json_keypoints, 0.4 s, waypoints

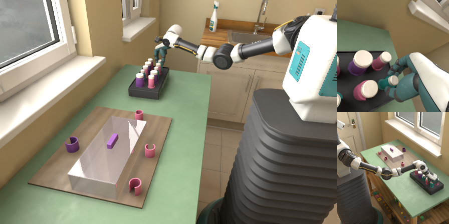R 590 -586 103, 0 0 -100, 68 -73 0, 24, tips 14 26 125, 23 65 125, 7 66 125, -10 43 56, -22 42 50. Base. Camera 428 727 616, 6 -83 -55, -99 -10 5
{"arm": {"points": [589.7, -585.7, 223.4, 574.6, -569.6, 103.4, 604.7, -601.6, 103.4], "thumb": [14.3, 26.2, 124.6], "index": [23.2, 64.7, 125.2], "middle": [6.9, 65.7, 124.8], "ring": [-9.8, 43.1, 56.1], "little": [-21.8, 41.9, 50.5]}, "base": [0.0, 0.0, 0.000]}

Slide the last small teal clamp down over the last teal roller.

{"arm": {"points": [589.6, -585.2, 212.1, 579.7, -574.7, 92.1, 599.6, -595.8, 92.1], "thumb": [15.5, 39.0, 121.6], "index": [22.2, 58.5, 123.5], "middle": [6.8, 61.1, 123.1], "ring": [-10.0, 42.5, 55.8], "little": [-21.4, 41.9, 50.4]}}
